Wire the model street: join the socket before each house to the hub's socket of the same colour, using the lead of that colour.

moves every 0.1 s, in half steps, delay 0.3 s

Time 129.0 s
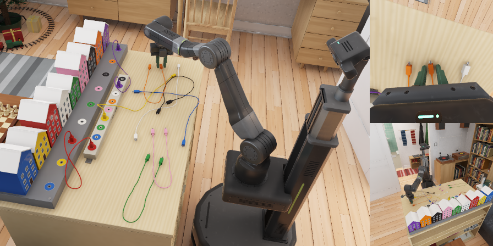C544 R492775631500600500598500520024e547702557

hold
R501488498
R505478497
R519462492500506500500
R534454488500516500500
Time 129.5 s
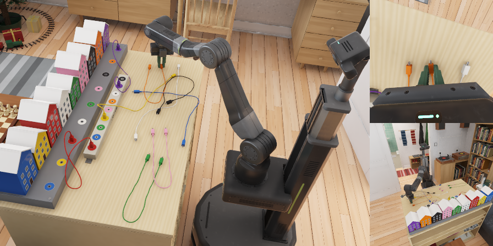C544 R492775631500600500598500520012e548701557

R552460486500534500500
R563474487500550500500
R567484489500560498500
R566488485500562498500
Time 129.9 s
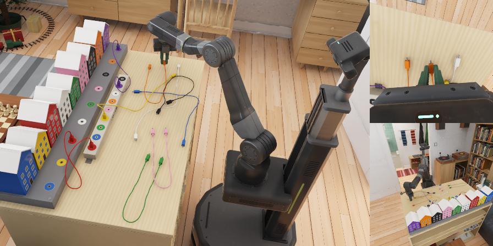C544 R497767629500600500599500512012e551698555

R563494479500562500500
R560498474500562500500
R556504468500560500500
R554510467500560500500
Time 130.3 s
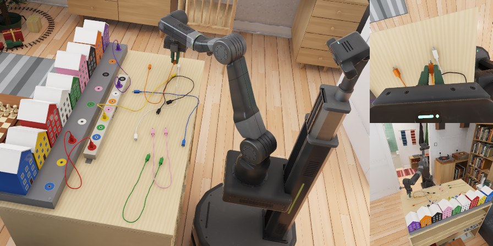C544 R511764626500600500595500469012e560691551

R557512462500560500500
R556516458500558500500
R550526460500542500500
R541534466500524500500
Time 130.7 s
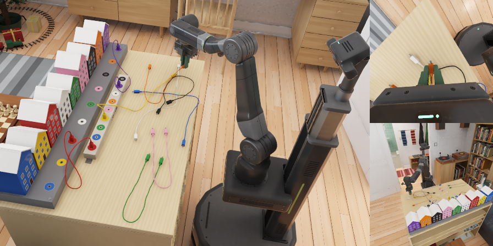C544 R523766620500600500572500430012e568685544

R524532478500512500500
R510522489500504500512
R503512497
R501504498
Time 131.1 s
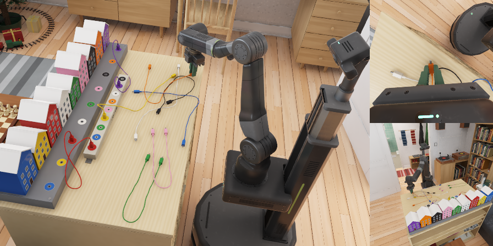C544 R532772613500600500551500414012e575681538

hold
hold
hold
hold
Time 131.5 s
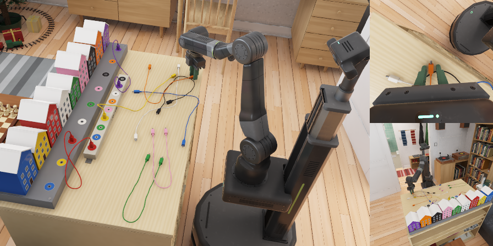C544 R533775612500600500550500413024e576681538

hold
hold
hold
R500500500
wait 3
R500484498
R500470498501496498500
R497454497505480495500
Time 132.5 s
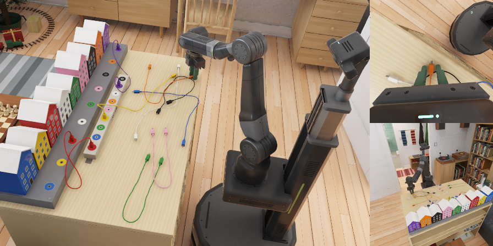C544 R533775612500600500550500413024e575681538

R492448494506458490500
R488454493509436486500
R486470493508422482500
R484480493507416478500
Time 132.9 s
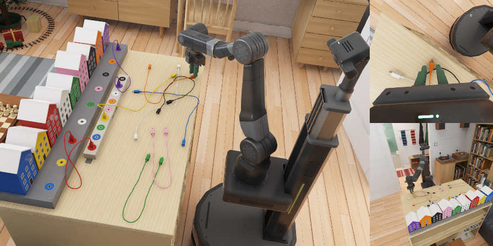C544 R532770612501600501555500417024e576680536

R484486493504416474500
R484488493501416471500
R483490496501416469500
R483490496499418467500
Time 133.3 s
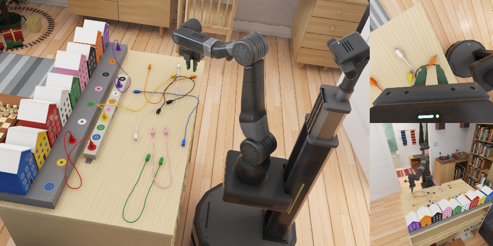C544 R529762611511599510590494456024e575680533

R483492496494420466500
R483494496491420463500
R481496496489420460500
R481496496488422458500
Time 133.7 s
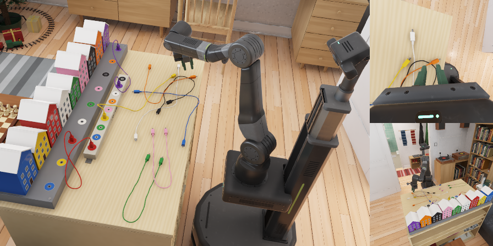C544 R525760610523595522595473516024e571680532

R481496496486424456500
R479496497483426455500
R479496497481428453500
R479498497478432450500
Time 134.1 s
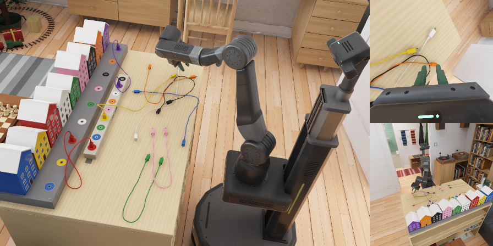C544 R521759610535588532559453566024e565682531

R479498497476434448500
R477500499473434447500
R475498498473436447500
R469502497473442447500
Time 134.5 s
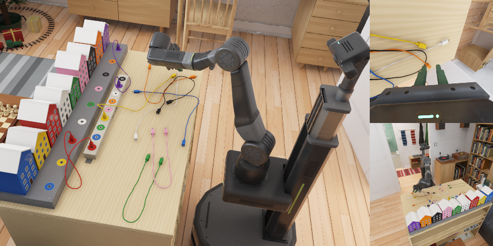C544 R516759610545579541499454589024e559685532

R464508496474450451500
R471522500482468467500
R485530506492486485500
R497524505
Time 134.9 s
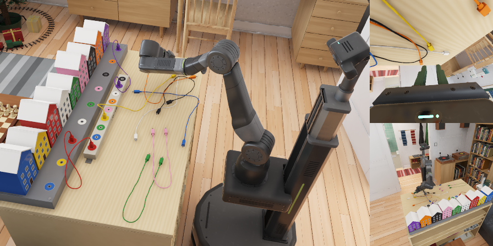C544 R510759609553569549446483582024e551689532

R502510501500498500500
hold
R501498498500500500500
hold
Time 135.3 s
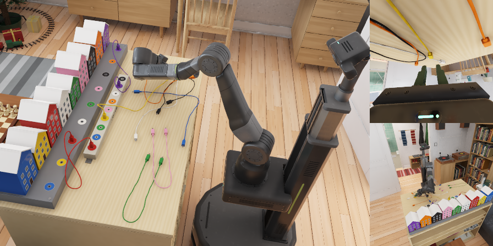C544 R506764610557564552433500574024e544693534

hold
hold
R504506501500496500500
R507516504500492500500
